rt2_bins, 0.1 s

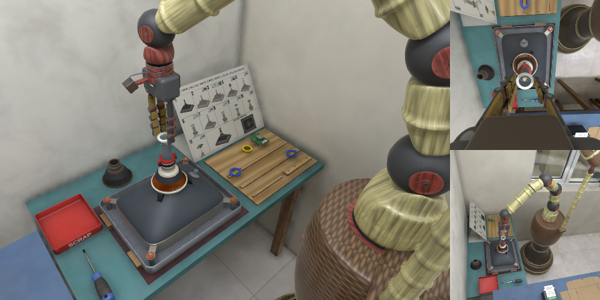R 613 151 328, 1 0 -100, -98 18 -1, 41. Base. Camera 81 609 834, 45 -63 -63, -79 -61 5

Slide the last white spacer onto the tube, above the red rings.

0 128 128 125 128 128 128 193 128 128 128
